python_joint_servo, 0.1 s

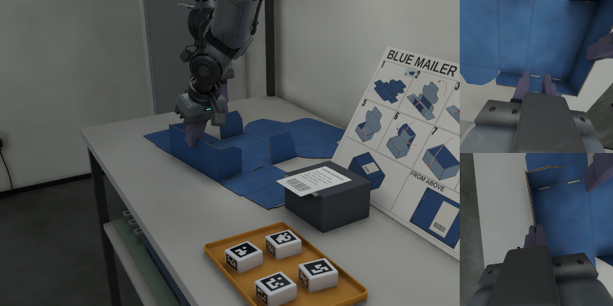R joints 48 30 -101 91 -38 -17 38, 313 -30 71, -7 41 -91, 99 13 -2, 3. L joints 55 20 -96 80 -59 -25 58, 414 54 99, 1 -12 -99, -99 -12 0, 29. Torso joints 599. Base. Camera -127 -1113 511, 41 83 -38, 89 -46 -4
right.servo_j([0.831, 0.518, -1.759, 1.582, -0.661, -0.289, 0.658])
right.gripper.move(0.003)
left.servo_j([0.967, 0.356, -1.667, 1.388, -1.025, -0.429, 1.019])
left.gripper.move(0.029)
torso.move(0.599)
base.move(0.000, 0.000, 0.000)

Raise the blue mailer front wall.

right.servo_j([0.798, 0.497, -1.773, 1.527, -0.615, -0.281, 0.630])
right.gripper.move(0.000)
left.servo_j([1.025, 0.299, -1.670, 1.201, -1.124, -0.370, 0.961])
left.gripper.move(0.062)
torso.move(0.597)
